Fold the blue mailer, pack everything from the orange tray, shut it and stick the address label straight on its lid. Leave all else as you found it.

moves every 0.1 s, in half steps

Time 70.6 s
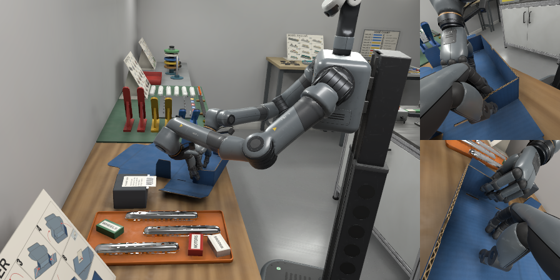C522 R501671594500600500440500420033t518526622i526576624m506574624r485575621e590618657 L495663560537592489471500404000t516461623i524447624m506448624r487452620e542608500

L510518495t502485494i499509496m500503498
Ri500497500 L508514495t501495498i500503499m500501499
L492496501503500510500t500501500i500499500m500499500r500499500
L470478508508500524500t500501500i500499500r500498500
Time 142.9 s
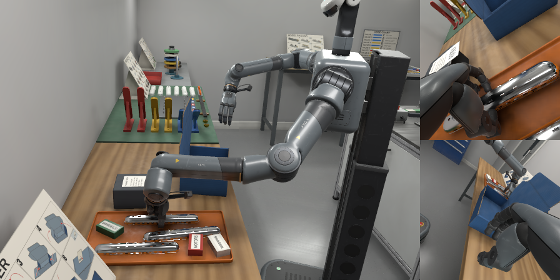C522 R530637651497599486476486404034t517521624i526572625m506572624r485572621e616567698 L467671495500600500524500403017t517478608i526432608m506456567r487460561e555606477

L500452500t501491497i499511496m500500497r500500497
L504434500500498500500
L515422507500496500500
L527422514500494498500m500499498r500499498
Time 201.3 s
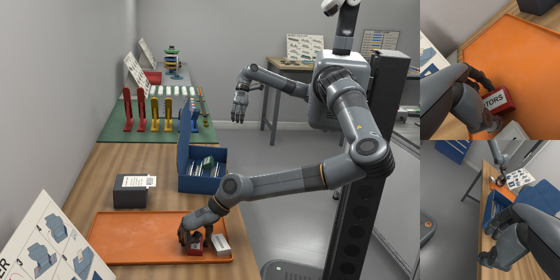C522 R545636657496599486476486404034t517521624i526572625m506572624r485572621e635607683 L495668465500600500599501514031t517487624i526423625m506456575r487460566e602588450

Li499505500
Li499506500
Li499506500
Li499506500
Li499507500
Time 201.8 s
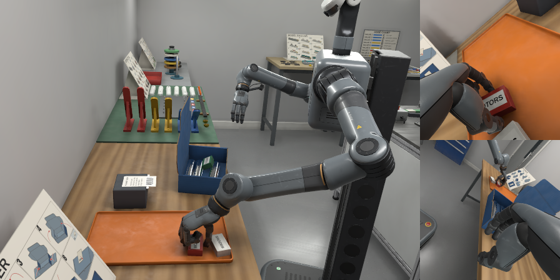C522 R545636657496599486476486404034t517521624i526572625m506572624r485572621e635607683 L495668465499600500599501514029t517488624i526427625m506456575r487460566e602588450

Li499507499
Lt501498500i500503499
Lt501492500i500507498m500500499r500500499
Lt501486499i499512497m500500497r500500497
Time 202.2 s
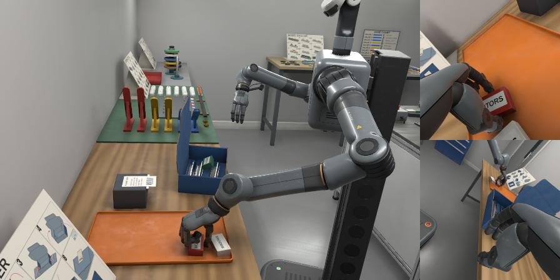C522 R545636657496599486476486404034t517521624i526572625m506572624r485572621e635607683 L495668465500600500599500514025t517486624i525432625m506456574r487460566e602588450

Lt501483498i499516496
Lm500500497r500500497
Lt502483497i499517495m500500497r500500497e513526511
Lm500500497r500500497e522550523
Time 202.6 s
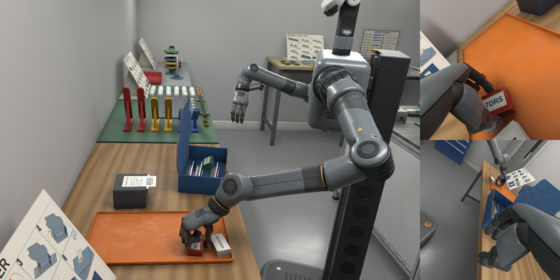C522 R545636657496599486476486404034t517521624i526572625m506572624r485572621e635607683 L495668465500600500599500514024t515485623i525433625m506456570r487460562e603590451

L500502500m500500497r500500497e522558529
Le520558533
Lm500500497r500499497e519556537
L500498500e514546533
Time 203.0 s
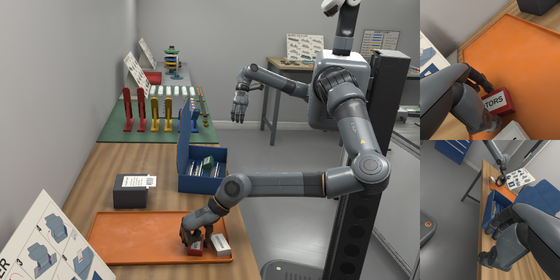C522 R545636657496599486476486404034t517521624i526572625m506572624r485572621e635607683 L495668465500600500599500514024t515485623i525433625m506456566r487459558e608602458

L500490500m500500497e507522518
L500480500r500499499
L500474500
L500462500m500499499r500499499
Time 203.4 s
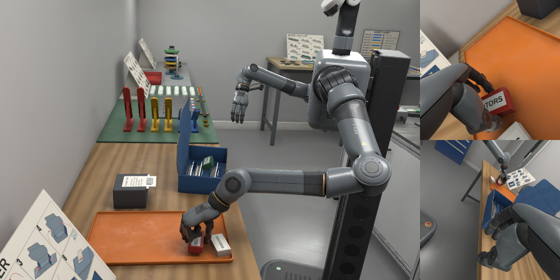C522 R545636657496599486476486404034t517521624i526572625m506572624r485572621e635607683 L496665465500600500599500514024t515485623i525433625m506456564r487458557e609604459

L500444500
L503436510500504500500
L504444528500514498500
L507458542498524496500
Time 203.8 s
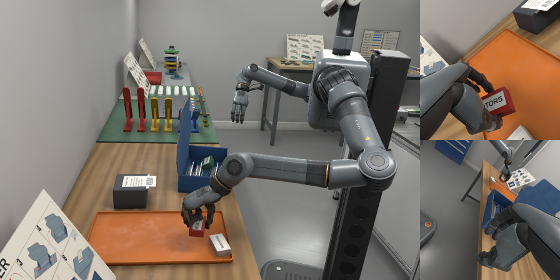C522 R545636657496599486476486404034t517521624i526572625m506572624r485572621e635607683 L496652469501600500600499507024t515485623i525433625m506455564r486458556e610599456

L505472546498532496500
L505482544498536494500
L507486548498538494500
L508486552500538494500t504484498
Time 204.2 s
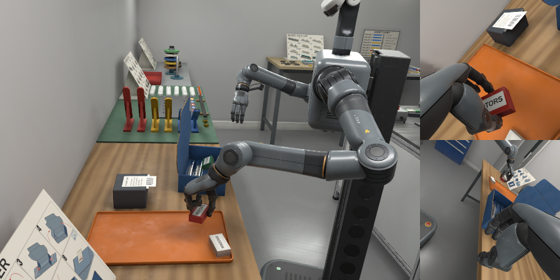C522 R545636657496599486476486404034t517521624i526572625m506572624r485572621e635607683 L497649477504600497599496484024t515485623i525433625m506455564r486458556e607592452

L508486556500538494500
L508484558498538494500
L510486555498538494500
L510486555500538494500
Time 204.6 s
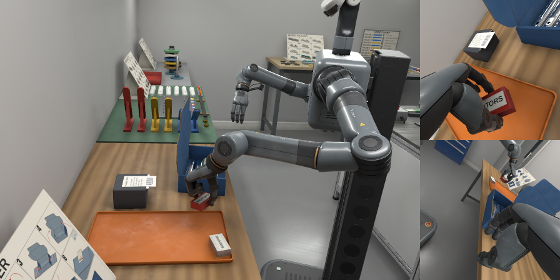C522 R545636657496599486476486404034t517521624i526572625m506572624r485572621e635607683 L500646491507599493588490454024t516485623i525433625m506455564r486458556e601587450

L508486556500538494500
L508488558498538494500
L508488558498538494500
L508488558500540494500
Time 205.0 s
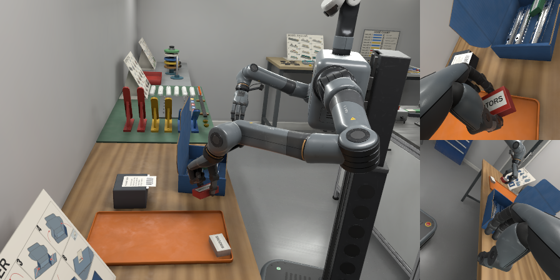C522 R545636657496599486476486404034t517521624i526572625m506572624r485572621e635607683 L501643503509599489571485431024t516485623i525433625m506455564r486458556e592582448

L506488558500538496500
L506492564500536496500
L505492578502534498500
L504492590504530500500
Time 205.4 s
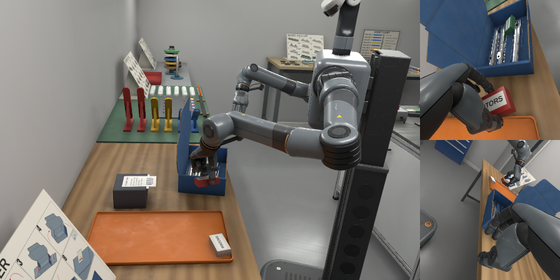C522 R545636657496599487476486404034t517521624i526572625m506572624r485572621e635607683 L502642518508599486550484415024t516485623i525433625m506455564r486458556e582582450

L501496602508526501500
L499500610510524503500
L500502612510524503500
L500502612510524503500
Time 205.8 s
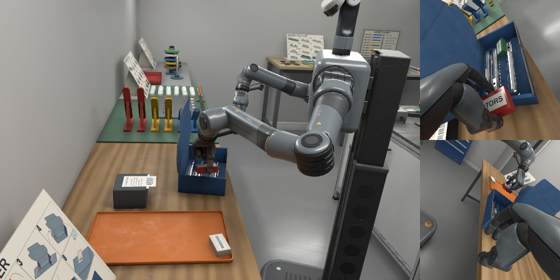C522 R545636657496599486476486404034t517521624i526572625m506572624r485572621e635607683 L502642542505599491533490406024t516485623i525433625m506455564r486458556e569590457

L497502610508524503500
L497502610508524503500
L499502610510524503500
L499502606510522503500
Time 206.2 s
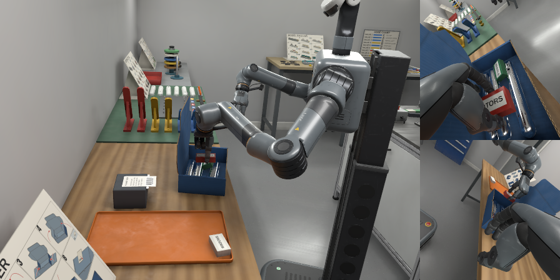C522 R545636657496599486476486404034t517521624i526572625m506572624r485572621e635607683 L501644566502600496516496401024t516485623i525433625m506455564r486458556e557600471

L499500596508520503500
L499500576506516504500
L501500540504508502500
hold
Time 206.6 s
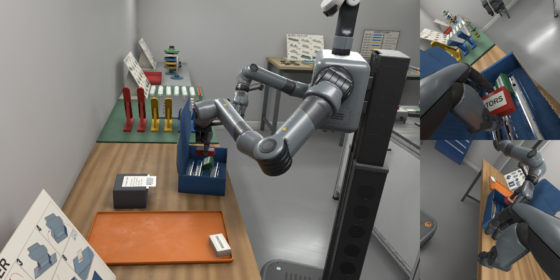C522 R544636657496599486476486404034t517521624i526572625m506572624r485572621e635607683 L501644579500600499506499400024t516485624i525433625m506455564r486458556e549604482

L500498498502500500500
hold
hold
hold
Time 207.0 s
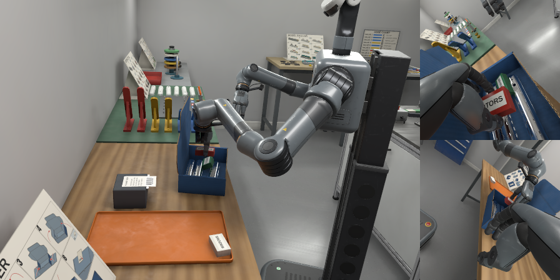C522 R545636657496599486476486404034t517521624i526572625m506572624r485572621e635607683 L501644579500600500506500400024t516485624i525433625m506455564r486458556e549604481

hold
L502498498
hold
hold
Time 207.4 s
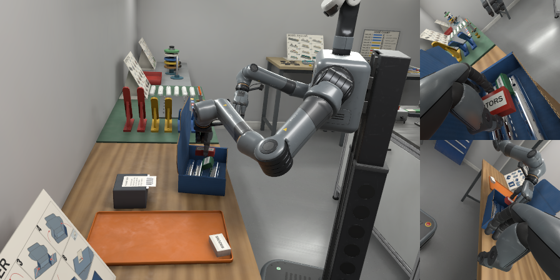C522 R545636657496599486476486404034t517521624i526572625m506572624r485572621e635607683 L501644579500600500506500400024t516485624i525433625m506455564r486458556e549604481

hold
L500532494
L499566490
L499576490
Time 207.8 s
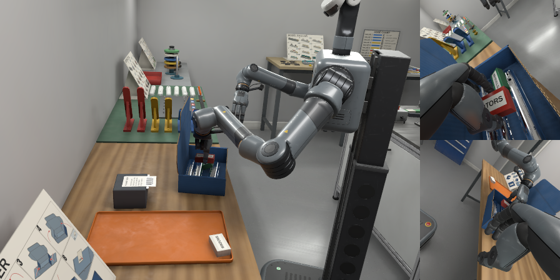C522 R545636657496599486476486404034t517521624i526572625m506572624r485572621e635607683 L501653577500600500506500400024t516485624i525433625m506455564r486458556e551606481

L498568494
L500554498
L502538500
L500518500
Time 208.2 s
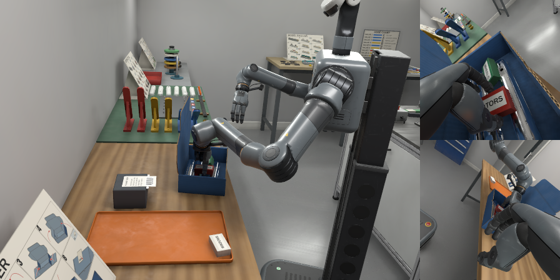C522 R545636657496599486476486404034t517521624i526572625m506572624r485572621e635607683 L501663577500600500506500400024t516485624i525433625m506455564r486458556e553609483

hold
L500498500
hold
Lt502487499i499513497
Lt501496500i500504499
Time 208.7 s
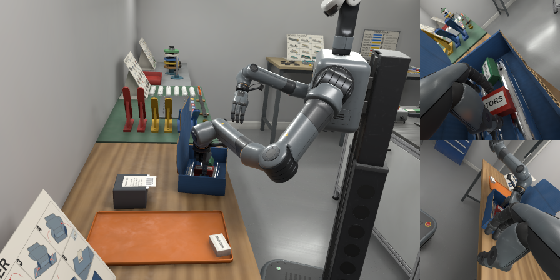C522 R545636657496599486476486404034t517521624i526572625m506572624r485572621e635607683 L501664577500600500506500400025t516485624i525433625m506455564r486458556e554609483

Lt500501500i500499500
Lt500501500i500499500
Lt500502500i500499500
Lt500502500i500498500
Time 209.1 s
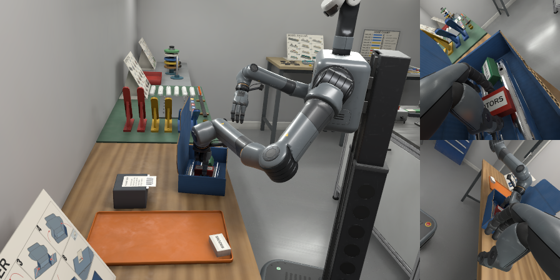C522 R545636657496599486476486404034t517521624i526572625m506572624r485572621e635607683 L501664577500600500506500400028t516488624i526430625m506455564r486458556e554609483

L500500500t501505500i501493500m500500502r500501502
Lt501503500i501491500m500501505r500501505
Lt500499500m500502507r500500506
Lt500496500m500501507r500501506
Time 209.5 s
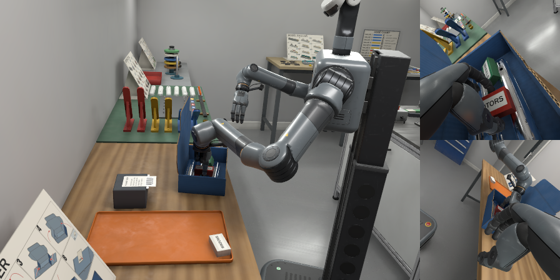C522 R545636657496599486476486404034t517521624i526572625m506572624r485572621e635607683 L501664577500600500506500400034t517490624i526422625m506457570r487458562e554609483

L500496500502500500500t500496500m500500506r500501505
L502476500r500501504
L502452496504500500500
L503428486508500501500
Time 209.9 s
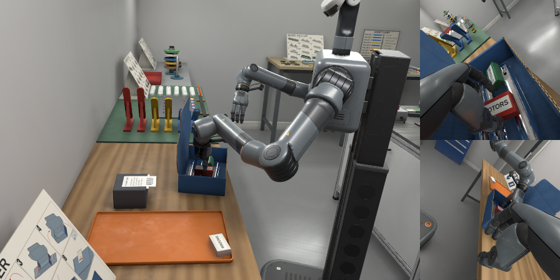C522 R545636657496599486476486404034t517521624i526572625m506572624r485572621e635607683 L501657576500600502506502400031t517487624i526421625m506456574r487460566e553608481

L504416474510498501500t500499500m500500501
L507434457504486498500
L508462445496472494500
L509482433494464494500
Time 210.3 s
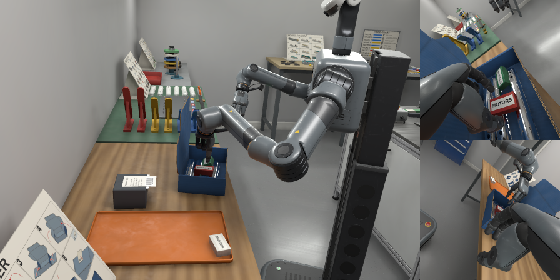C522 R545636657496599486476486404034t517521624i526572625m506572624r485572621e635607683 L502644567500600504520504402031t517486624i526421625m506457575r487460566e558602472

L511492423492462495500
L512496417492464495500
L512496415492464495500
L512496415491464493500
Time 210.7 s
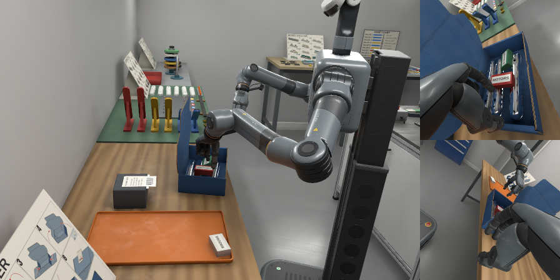C522 R545636657496599486476486404034t517521624i526572625m506572624r485572621e635607683 L505643549504600499546497411031t517486624i526421625m506457575r487460566e570596460

L512496415489464493500e556470462
L512496417490464495500e556470466
L510496417490464495500
L510496415492464495500
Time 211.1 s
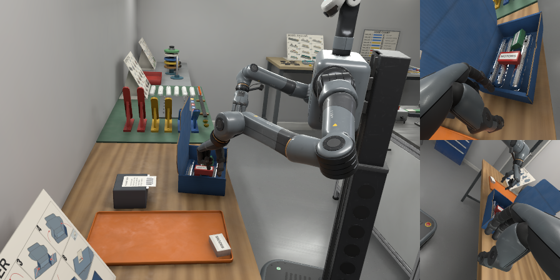C522 R545636657496599486476486404034t517521624i526572625m506572624r485572621e635607683 L508642533508600495566491425031t517486624i526421625m506457575r487460566e582589452

L510498413492462495500
L512500413490462495500
L510500415490464495500
L507502423494464498500
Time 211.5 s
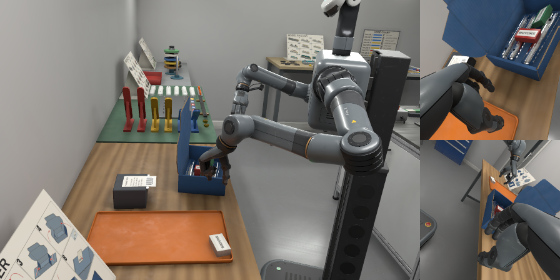C522 R545636657496599486476486404034t517521624i526572625m506572624r485572621e635607683 L510641514513599492583485447031t517486624i526421625m506457575r487460566e595584449

L505504429496464502500
L505506433498462504500
L506508435498462506500
L506508435498462506500
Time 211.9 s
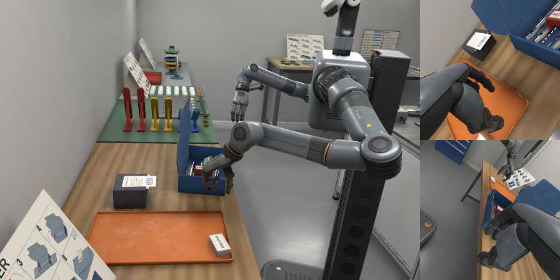C522 R545636657496599486476486404034t517521624i526572625m506572624r485572621e635607683 L512643498512599496596488475031t517486624i526421625m506457575r487460566e608587450

L504508436498464506500
L504510436499464508500
L506510435499462508500
L506508437500462506500
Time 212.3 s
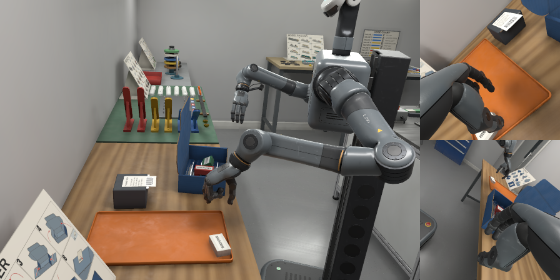C522 R545636657496599486476486404034t517521624i526572625m506572624r485572621e635607683 L513644486508600498600492499031t517486624i526421625m506457575r487460566e618591454

L504508438500464506500
L504510438498464506500
L504510438498462506500
L506508437500462506500
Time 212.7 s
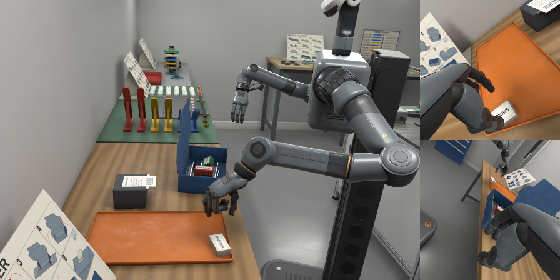C522 R545636657496599486476486404034t517521624i526572625m506572624r485572621e635607683 L513646471503600500595497530031t517486624i526421625m506457575r487460566e624596458

L506508441500466506500
L504506464498480504500
L499502488498492502500
hold
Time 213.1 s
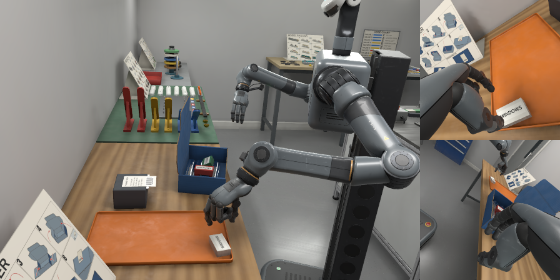C522 R545636657496599486476486404034t517521624i526572625m506572624r485572621e635607683 L514647464500600500591500542031t517486624i526421625m506457575r487460566e627599461

hold
L498538504t500502500i500498500
L496576506e493522515
L496584506e493524517
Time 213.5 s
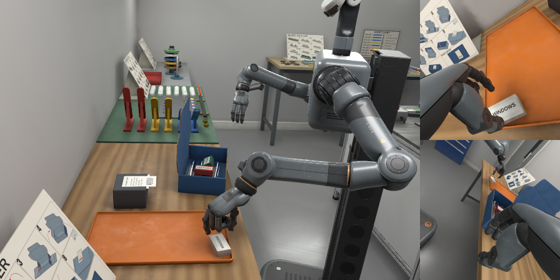C522 R545636657496599486476486404034t517521624i526572625m506572624r485572621e635607683 L513657465500600500591500542033t517487624i527420625m506457575r487460566e626602463

L496568504
L500550502
L502534502
L500518500
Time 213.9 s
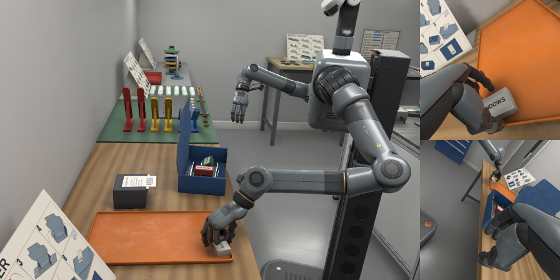C522 R545636657496599486476486404034t517521624i526572625m506572624r485572621e635607683 L513666465500600500591500542034t516488624i527419625m506457575r487460566e625606466

hold
hold
hold
Lt501494500i500505500
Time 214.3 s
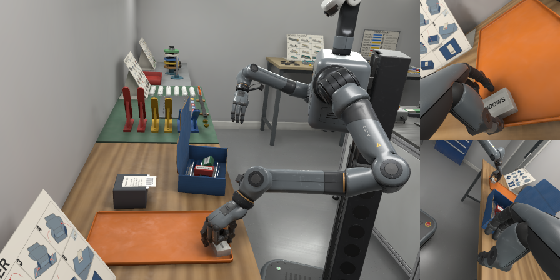C522 R545636657496599486476486404034t517521624i526572625m506572624r485572621e635607683 L513666465500600500591500542034t516489624i527419625m506457575r487460566e625606465

Lt501494500
Li500505500
Li500506500
Li500506500
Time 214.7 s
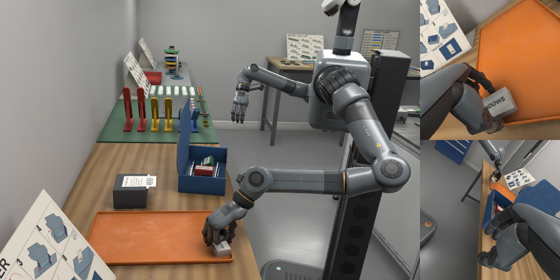C522 R545636657496599486476486404034t517521624i526572625m506572624r485572621e635607683 L513666465500600500591499542029t516487624i526427625m506457575r487460566e625606465

Lt501500500i500506500
Li500507500
Li500507499
Lt501498500i500502499
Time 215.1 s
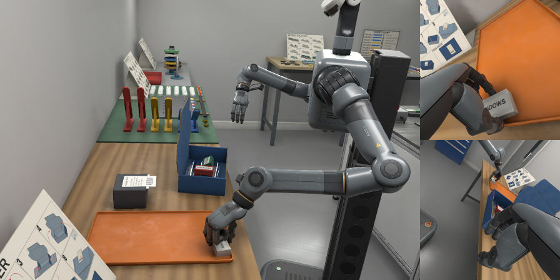C522 R545636657496599486476486404034t517521624i526572625m506572624r485572621e635607683 L513666465500600500591500542027t516489623i525433625m506457575r487460566e625606465

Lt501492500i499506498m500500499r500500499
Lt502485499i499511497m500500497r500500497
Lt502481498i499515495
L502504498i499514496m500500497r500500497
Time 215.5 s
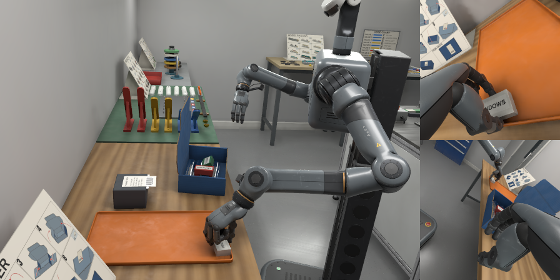C522 R545636657496599486476486404034t517521624i526572625m506572624r485572621e635607683 L513666466500600500591499542025t515487623i525435624m506456572r487460564e624606465

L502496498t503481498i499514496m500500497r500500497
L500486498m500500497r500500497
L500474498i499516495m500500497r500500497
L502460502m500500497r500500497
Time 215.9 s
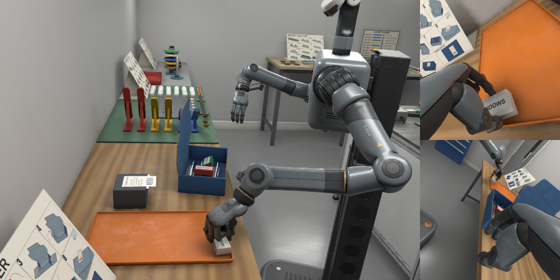C522 R545636657496599486476486404034t517521624i526572625m506572624r485572621e635607683 L513663465500600500591500542024t515486624i525434625m506456568r487459560e625605465

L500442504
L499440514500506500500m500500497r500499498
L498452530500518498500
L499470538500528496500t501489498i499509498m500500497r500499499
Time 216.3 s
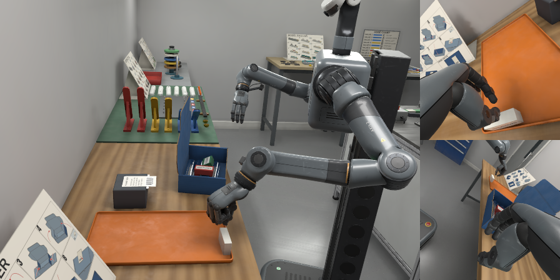C522 R545636657496599486476486404034t517521624i526572625m506572624r485572621e635607683 L513652469500600500593500537001t518471622i524449620m506456565r487459558e626601462

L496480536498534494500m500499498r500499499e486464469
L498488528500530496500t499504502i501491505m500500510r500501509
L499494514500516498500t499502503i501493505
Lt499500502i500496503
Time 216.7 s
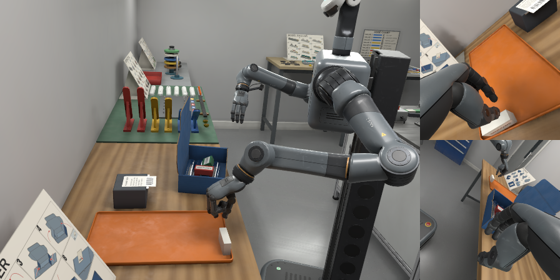C522 R545636657496599486476486404034t517521624i526572625m506572624r485572621e635607683 L513650475503600499598497518002t517470623i524445624m506457572r487460564e624595457

Lt500495501i500503501
L500500500t500493500i500505500
L502502498t500501500i501494500
L505506490500496500500t500508500i501486500
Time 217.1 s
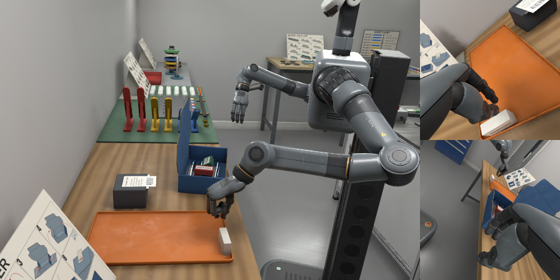C522 R545636657496599486476486404034t517521624i526572625m506572624r485572621e635607683 L513650474503600498598497518000t517466624i524445625m506456575r487459566e624595457

L509510481500494502500t500515500i502478501
L512510477500492502500t500515500i502483500
L512510477500492502500i501491499
L511512479502494502500
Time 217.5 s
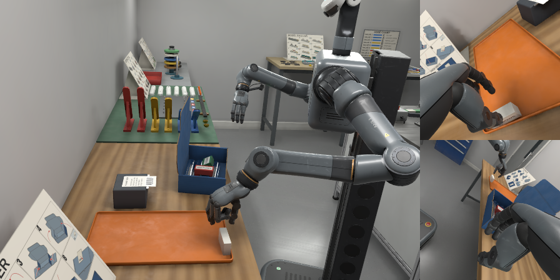C522 R545636657496599486476486404034t517521624i526572625m506572624r485572621e635607683 L515652470502600499597498523023t517481624i526426625m506456575r487459566e627596459

L511512479502494502500
L510512477500492502500
L511516479500492502500
L505526490
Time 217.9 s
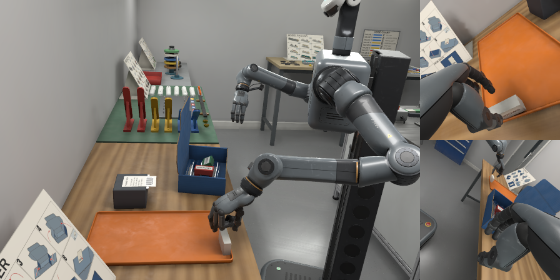C522 R545636657496599486476486404034t517521624i526572625m506572624r485572621e635607683 L517655465500600500596500529025t517483624i526425625m506456575r487459566e630597461

L502534498
L500540502
L498538502
L500530502
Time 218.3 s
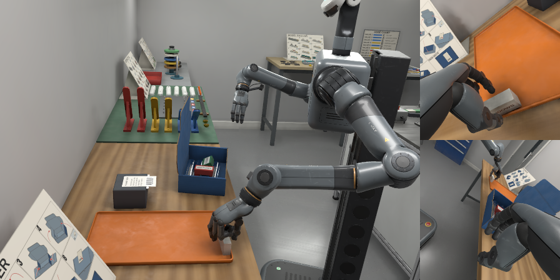C522 R545636657496599486476486404034t517521624i526572625m506572624r485572621e635607683 L517663465500600500596500529025t517483624i526425625m506456575r487459566e630600464

L500522500
L500512500
hold
hold
Lt500494500i500504500
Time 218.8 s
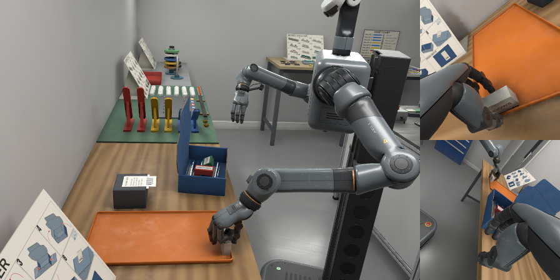C522 R545636657496599486476486404034t517521624i526572625m506572624r485572621e635607683 L517666465500600500596500529025t517482624i526425625m506456575r487459566e630602464

Lt500493500i500505500
hold
Lt500495500i500505500
Lt500495500i500505500
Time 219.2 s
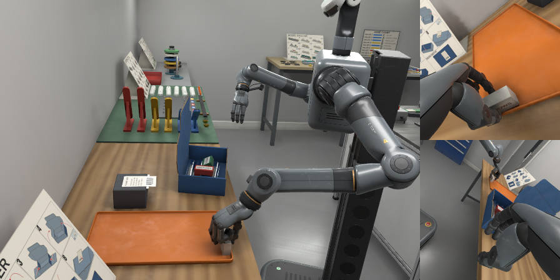C522 R545636657496599486476486404034t517521624i526572625m506572624r485572621e635607683 L517666465500600500596500529014t517475624i525432625m506456575r487459566e630602464

Lt500495500i500505500
Lt500495500i500505500
Lt500495500i500505500
Lt500499500i500501500
